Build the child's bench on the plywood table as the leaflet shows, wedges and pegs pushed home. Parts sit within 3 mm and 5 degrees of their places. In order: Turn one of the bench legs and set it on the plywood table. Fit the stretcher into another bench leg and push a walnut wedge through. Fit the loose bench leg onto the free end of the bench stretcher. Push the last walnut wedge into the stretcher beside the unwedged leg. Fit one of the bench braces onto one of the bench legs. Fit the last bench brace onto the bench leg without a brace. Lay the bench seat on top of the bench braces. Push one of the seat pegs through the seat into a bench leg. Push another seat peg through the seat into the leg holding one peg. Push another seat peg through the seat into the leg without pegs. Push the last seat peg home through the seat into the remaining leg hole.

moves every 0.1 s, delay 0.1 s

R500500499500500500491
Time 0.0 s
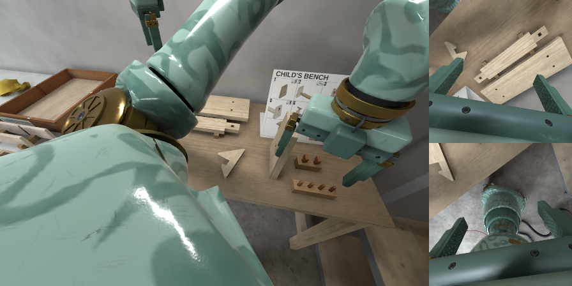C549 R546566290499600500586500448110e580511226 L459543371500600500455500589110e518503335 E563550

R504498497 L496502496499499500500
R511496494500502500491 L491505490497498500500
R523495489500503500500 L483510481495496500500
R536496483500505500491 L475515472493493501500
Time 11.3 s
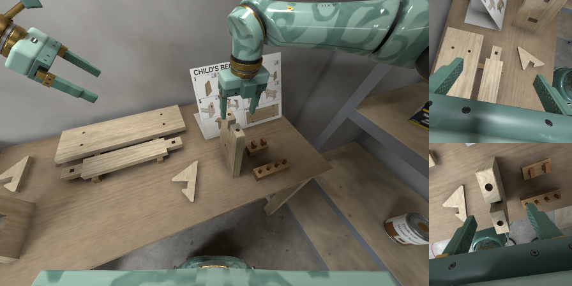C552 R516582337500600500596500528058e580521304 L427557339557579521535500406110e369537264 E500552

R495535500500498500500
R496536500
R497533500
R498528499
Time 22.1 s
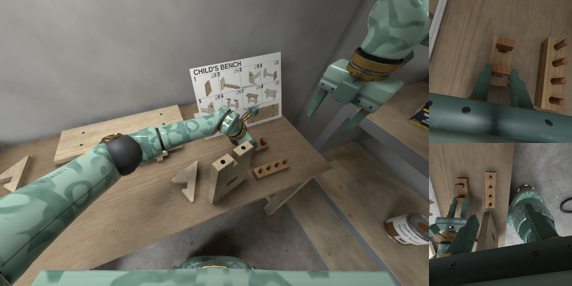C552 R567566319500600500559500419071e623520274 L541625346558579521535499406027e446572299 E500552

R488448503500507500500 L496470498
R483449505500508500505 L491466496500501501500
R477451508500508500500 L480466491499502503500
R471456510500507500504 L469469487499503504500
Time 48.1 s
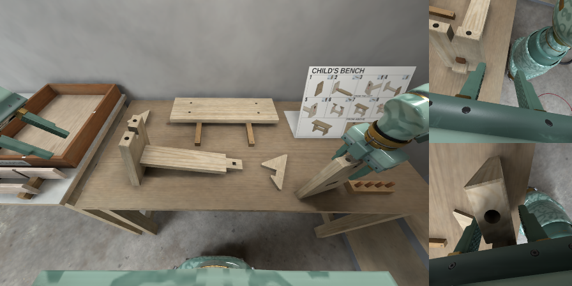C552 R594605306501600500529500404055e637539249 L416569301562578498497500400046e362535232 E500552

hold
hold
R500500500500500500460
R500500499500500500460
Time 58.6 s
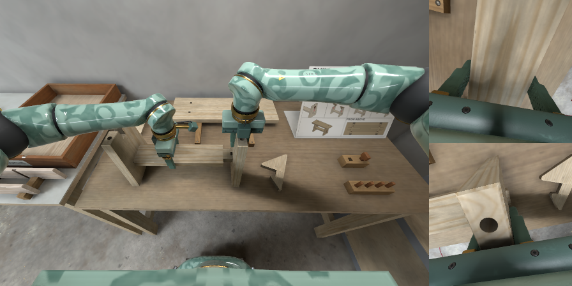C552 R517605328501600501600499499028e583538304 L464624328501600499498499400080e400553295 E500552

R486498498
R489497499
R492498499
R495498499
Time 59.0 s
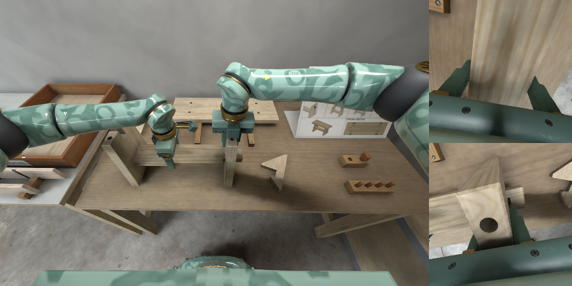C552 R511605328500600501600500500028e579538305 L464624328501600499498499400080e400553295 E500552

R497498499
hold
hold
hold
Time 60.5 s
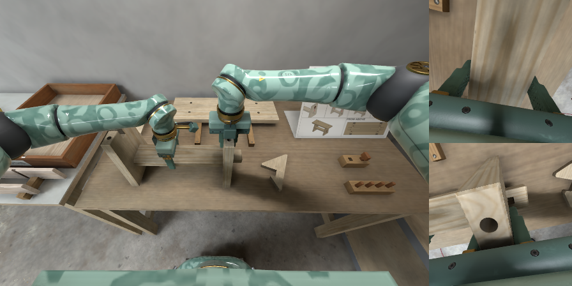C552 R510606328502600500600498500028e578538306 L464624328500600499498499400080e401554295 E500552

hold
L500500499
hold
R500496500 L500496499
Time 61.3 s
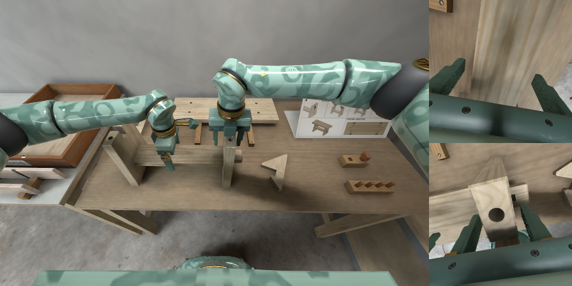C552 R510600328500600500600500500061e579534306 L464617328500600499499499400105e400549296 E500552

R500462499e499481499 L500453499500500500500
R500468499 L500452499
R500477499 L500452499
R500487499 L501453500
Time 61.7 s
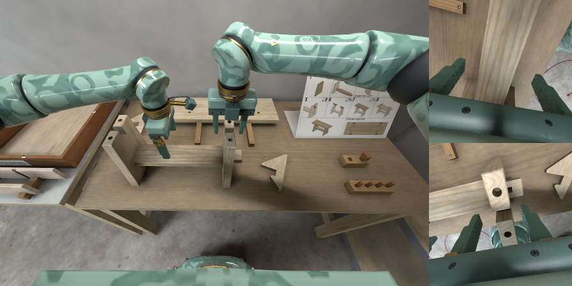C552 R510586328500600501600500500061e579527305 L464597328500600500498500400105e399537296 E500552

R500495499 L501455500
R500498500 L500462499
L500473499
L500485500
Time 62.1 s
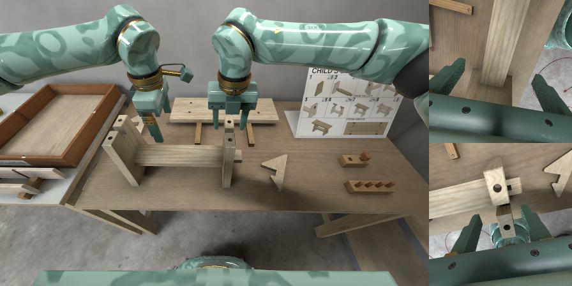C552 R510583328500600500600500500061e579526305 L464579328500600500499500400105e399527296 E500552

hold
hold
L500499499
hold
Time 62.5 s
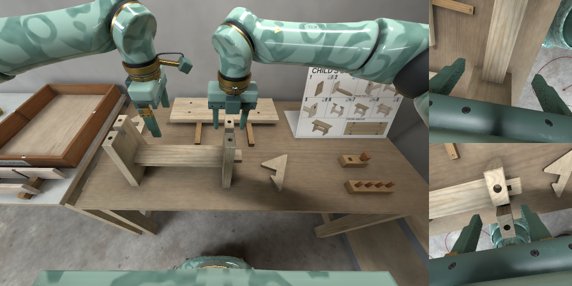C552 R510583328500600500600500500061e579526305 L464577328500600499498499400105e400526295 E500552

R504499499500501501500
R510497499500504502500
R520497499500508503500
R531497498500511504500
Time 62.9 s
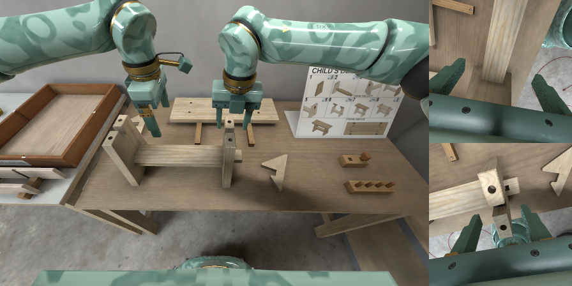C552 R514583328497600500600503493061e584527303 L464576328500600499498499400105e400526295 E500552

R539498497499514506503
R544501497498516507500
R545504497498517507500
R544505497498516507500
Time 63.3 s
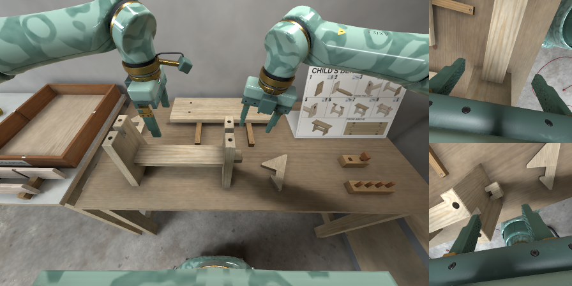C552 R533583327487599500595512470064e604531294 L464576328500600499498499400105e399526295 E500552

R544505497498516507500
R544506497497516506500
R545506498496516506503
R545507497496516507500
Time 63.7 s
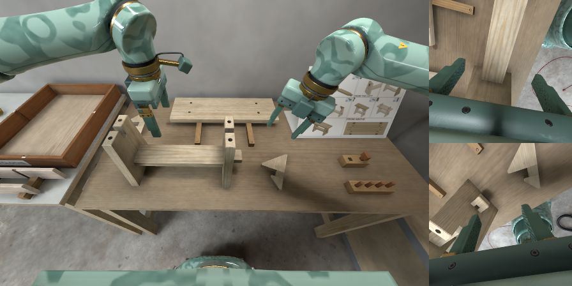C552 R552586326477597500583519447067e621536280 L464576328500600499499499400105e400526295 E500552

R544508497496516507500
R544509497495516507500
R543509498495516507500
R543509498494516507500
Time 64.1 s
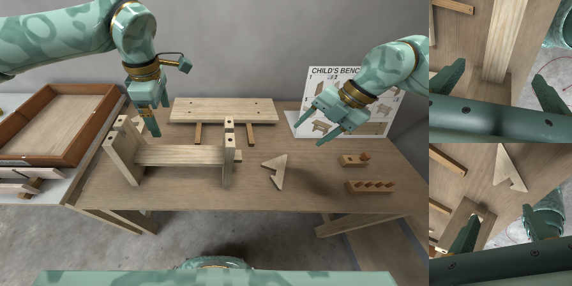C552 R572590325467594501565523427067e631539265 L464576328500600499498499400105e400526295 E500552

R543509498494515506500
R543510498494515506500
R543511497493515507500
R542512497493515507500
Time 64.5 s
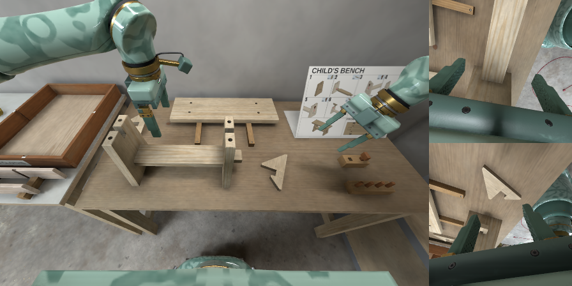C552 R591594324457590500543521412067e635540255 L464576328500600499499499400105e400526295 E500552

R541513498493514507500
R542515498492514507500
R542516498492515507500
R539518498492514506500
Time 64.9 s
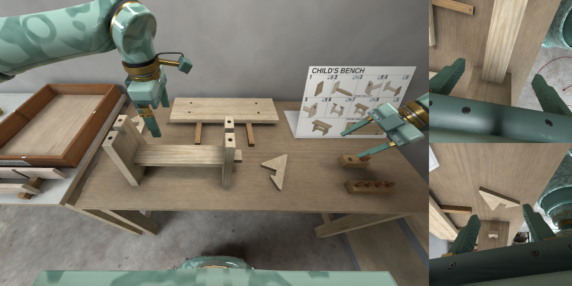C552 R609601324447585500520513403067e635542252 L464576328500600499498499400105e400526295 E500552

R536521498491513506500
R531524498492513506500
R524522499493511505500 L500500500
R516517499495507504500
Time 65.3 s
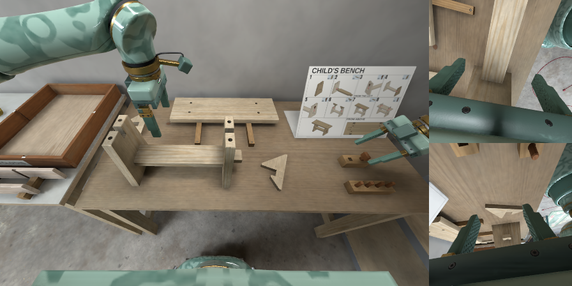C552 R623611323440580501501501400067e633546257 L464576328500600499499499400105e400526295 E500552

R508510500497504502500
R503504500
hold
hold
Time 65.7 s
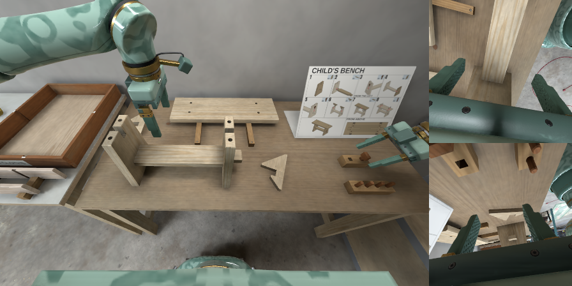C552 R626614323438579501497499400067e632548259 L464576328500600499499499400105e400526296 E500552

B502496500
B506485501
B512470501
B516460501
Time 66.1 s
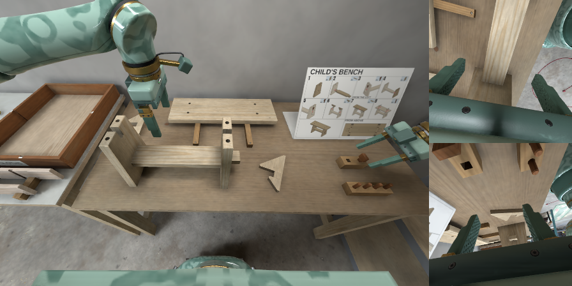C552 R626613323439579501497499400067e634548259 L465577328500600499498499400105e401527296 E500552

B517456501
B516461502
B511473502
R497498499 B504489501
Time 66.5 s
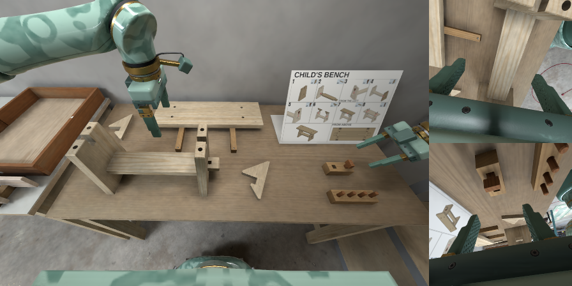C552 R625614323438579501497499400067e631548259 L464576328499600499499499400105e398526295 E500552

hold
hold
hold
hold
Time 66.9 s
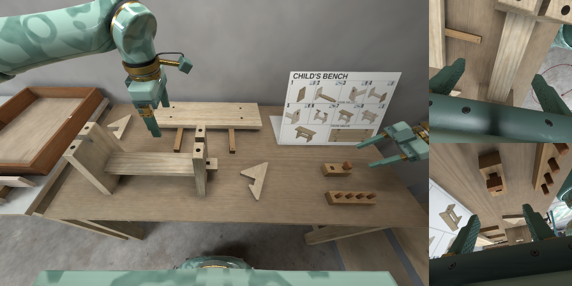C552 R626613323439579501497499400067e633548259 L465577328500600499499499400105e400526296 E500552

hold
hold
hold
hold
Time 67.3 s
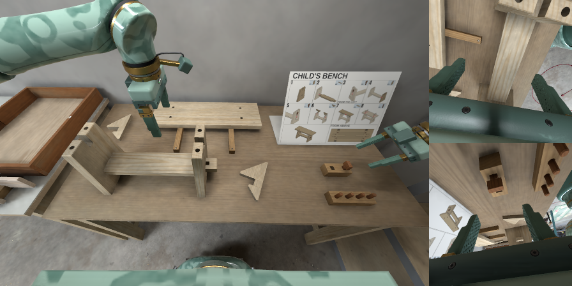C552 R626613323439579501497499400067e632548259 L465576328500600499498499400105e400526296 E500552

hold
R499507500500500500483
R498515500500499500479
R498525501
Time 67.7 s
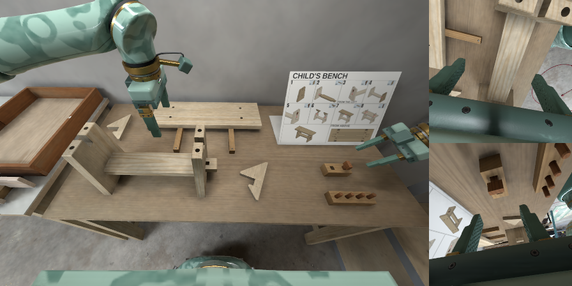C552 R625617323438579500498499400046e632549260 L464576328500600499498499400105e400526296 E500552

R498530501
R498527500500499500500
R499520500
R500511500
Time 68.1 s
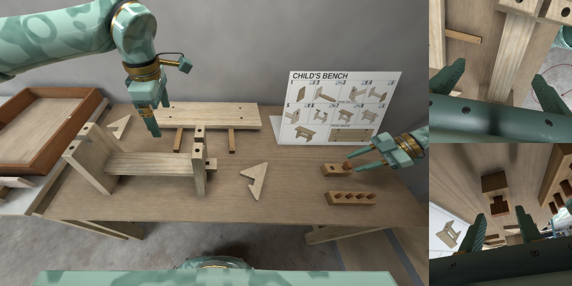C552 R625628323438579499499498400046e628555265 L464576328499600499499499400105e400526295 E500552

R500506500
hold
hold
R500499499500500500460
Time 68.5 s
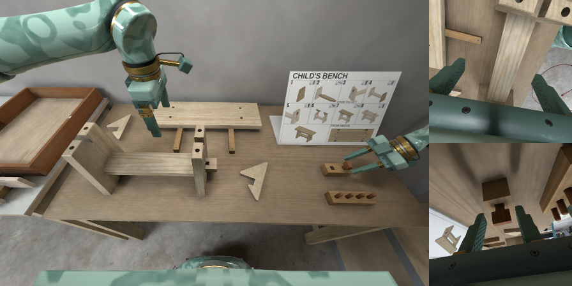C552 R625630323438579499499498400046e627556265 L464576328499600499499499400105e400526296 E500552

R500499499500500500460
R500499500500500500466
R500499500
hold
hold
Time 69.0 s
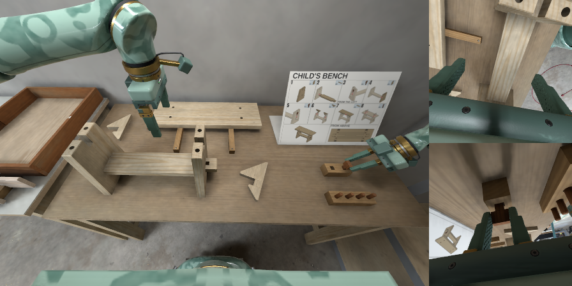C552 R625630323438579499499498400027e627556265 L464576328499600499499499400105e400526296 E500552

R500496499
R500492499
R500486500
R499480500
R497473499
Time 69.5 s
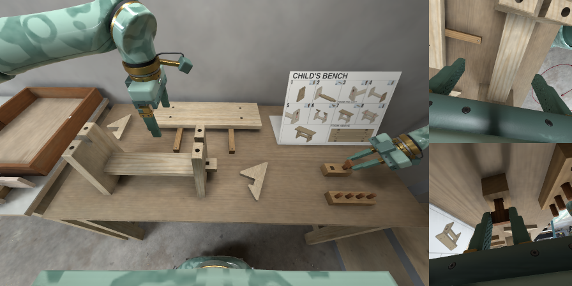C552 R625626323438579499499498400027e629553263 L464576328499600499498499400105e400526296 E500552

R493469498
R483469498
R471472498
R460477498
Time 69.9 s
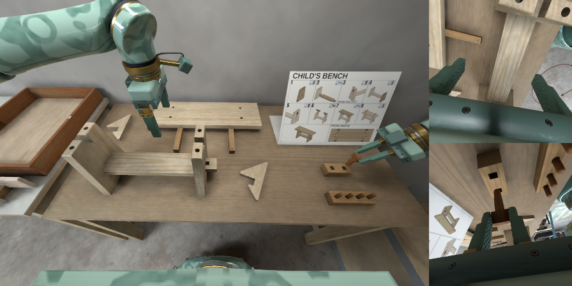C552 R619613323439579500499499400027e634547256 L464576328499600499499499400105e400526296 E500552

R453481498
R450483497
R450485497
R449487498
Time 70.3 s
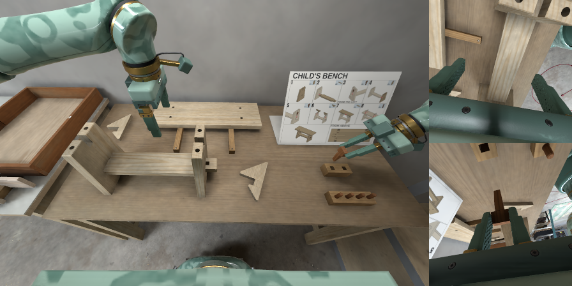C552 R599605322439579500499499400027e635544252 L464577328499600499499499400105e400526296 E500552

R448488498
R448488498
R449489498501500500500e497499510
R448489498
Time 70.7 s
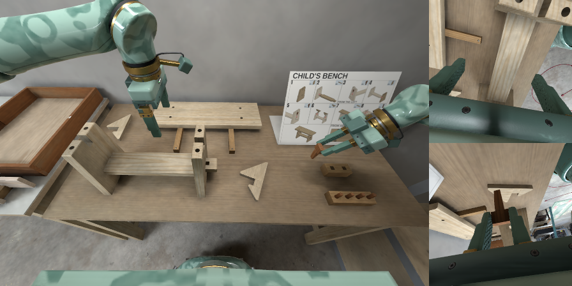C552 R576600321438579500499499400027e634545255 L464576328499600499499499400105e400526296 E500552

R448490498
R447491498
R448491498500501500500
R448492498
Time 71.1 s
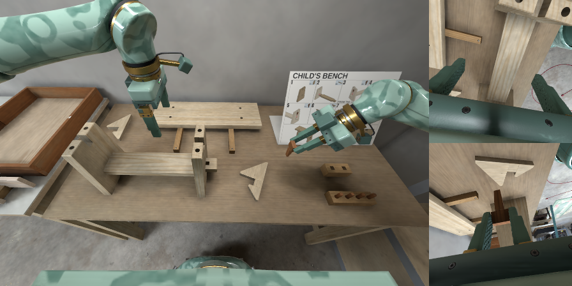C552 R553595320439579500499499400027e630546264 L464576328499600499498499400105e400526296 E500552

R448493498
R448494498e480503531
R447495498
R448497498
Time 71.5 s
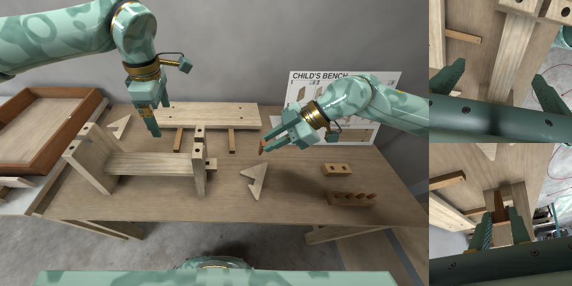C552 R530593319439579500498499400027e621548278 L464576328499600499498499400105e400526296 E500552

R449499499
R452504499501501500500
R456508498
R467509499
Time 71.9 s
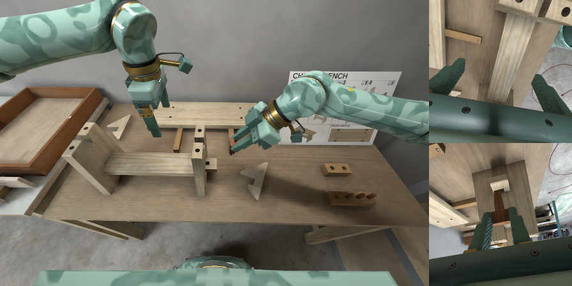C552 R508593318439579501498500400027e607552291 L464577328499600499499499400105e400526296 E500552

R480508500
R491505500
hold
R500500499
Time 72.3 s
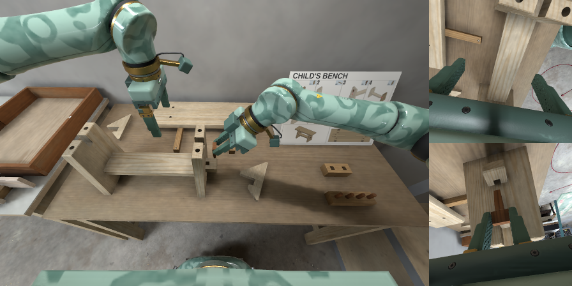C552 R500596318438579501498500400027e602553294 L464577328499600499498499400105e400526296 E500552

hold
hold
R498503500
R495506500500500501500
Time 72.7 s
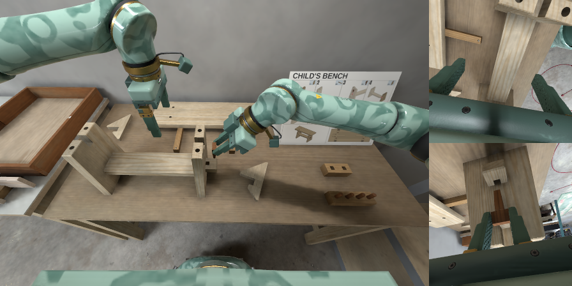C552 R500596318438579501498500400027e602554294 L464577328500600499498499400105e400526296 E500552

R491511499
R488514499500499501500
R489512500
R493510500
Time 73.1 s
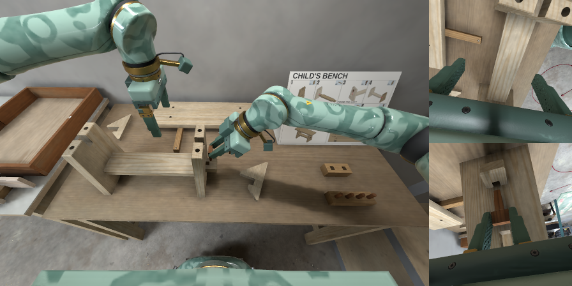C552 R496602318437578501499500400027e598557295 L464577328499600499499499400105e400526296 E500552

R496508499
R497507499
R498507500
R499507500
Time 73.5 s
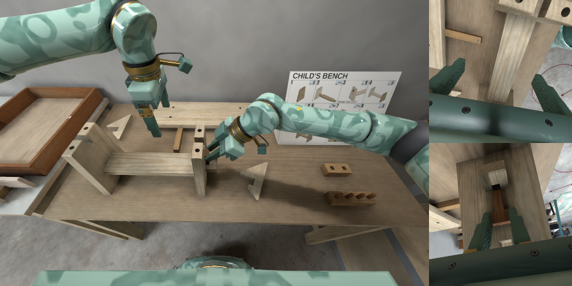C552 R494605318437578501499500400027e597559295 L464576328499600499498499400105e400526296 E500552

R500509499
R500511499
R499513500
R500514500
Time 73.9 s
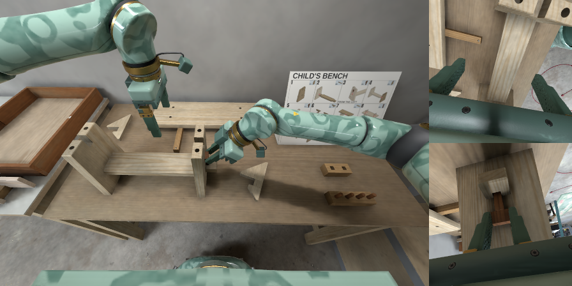C552 R494610318437578501499500400027e597562294 L464577328499600499498499400105e400526296 E500552

R500515499
R500513500
R500510500
R500507499
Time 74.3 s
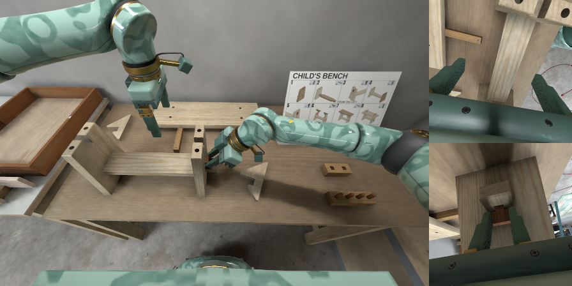C552 R494616318437578501499500400027e596565293 L464577328500600499498499400105e400526296 E500552

hold
hold
hold
R499502499500500500519
hold
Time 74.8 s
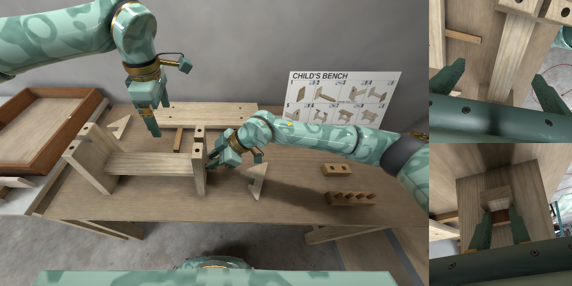C552 R494616318437577501499500400027e596565293 L464577328499600499499499400105e400526296 E500552

hold
R500500500
R501495500
R502489500
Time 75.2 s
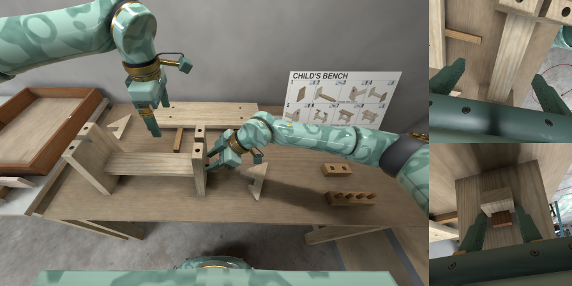C552 R494617318437577501499500400046e596565293 L464577328500600499498499400105e400526296 E500552

R503480499
R506470499
R510464499
R513462498
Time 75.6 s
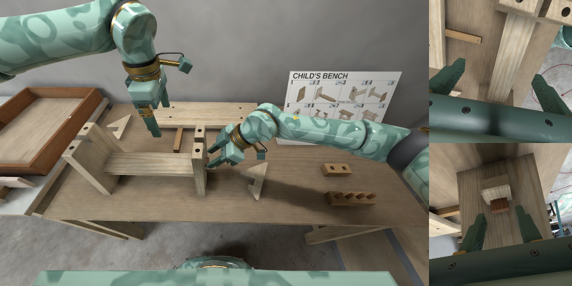C552 R496607318437577501498500400046e600559294 L464577328500600499498499400105e400526295 E500552

R514469498
R511478499
R506487500
hold
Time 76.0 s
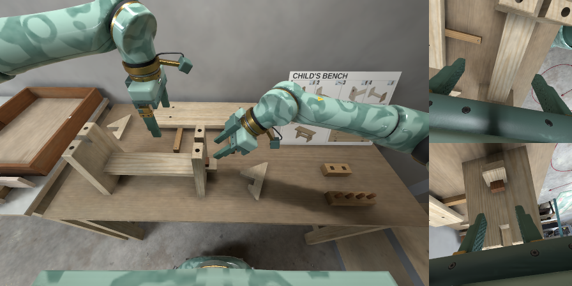C552 R501595318437578501498500400046e604554293 L464577328500600499499499400105e400526296 E500552

R500499499
hold
hold
R503500499501498498505
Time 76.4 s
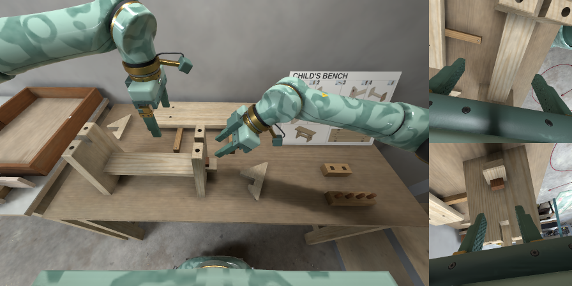C552 R501594318437578501499500400046e604553292 L464577328500600499499499400105e400526296 E500552

R506500498503495497510
R511500497506492495500
R515502496508489492505
R517504496508488491500
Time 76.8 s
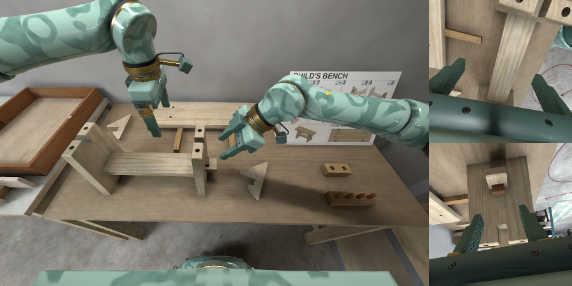C552 R506595317443582500511508401061e605550292 L464576328500600499498499400105e400526296 E500552

R519505496508487490505
R519506496508486490500
R519507496507485490505
R519507496507485490500
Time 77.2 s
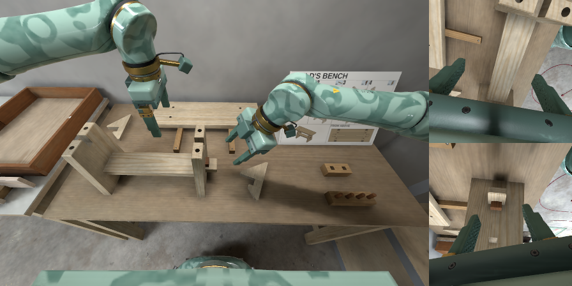C552 R514598315455589500533516407071e607545292 L464577328500600499498499400105e400526296 E500552

R518507495506485490505
R518507495506485490500e502486500
R518507496505485490500
R518507496504485490500
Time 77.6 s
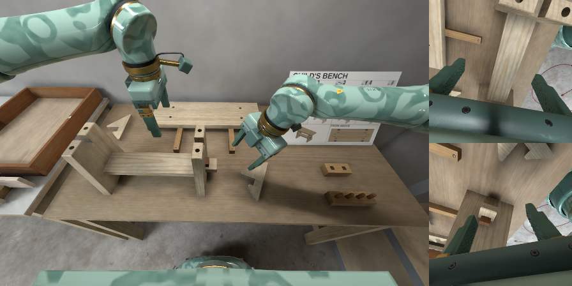C552 R522601314469595500556518419076e608539292 L464576328500600499499499400105e400526296 E500552

R518507496504485491500
R518507496504485491500
R518508496503484490500
R518508496503483490500
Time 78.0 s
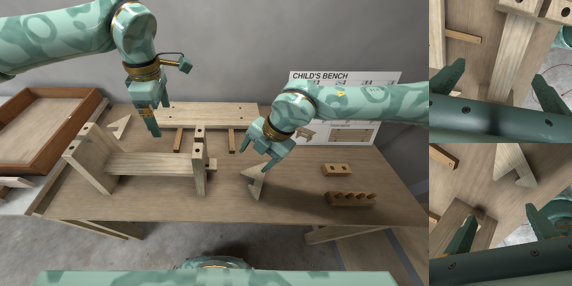C552 R530605312482598500576513436076e608536292 L464576328499600499498499400105e400526296 E500552

R517509496502484490500
R516509496501485491500
R515508497501486491500
R510506498501489493500
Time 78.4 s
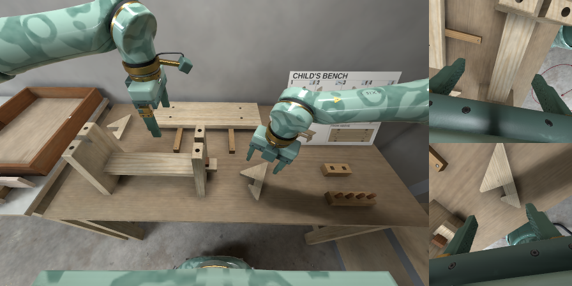C552 R538609311496600500590504456076e607533292 L464576328499600499499499400105e400526296 E500552

R506505498500493496500
R503502499500497498500
hold
R500500499
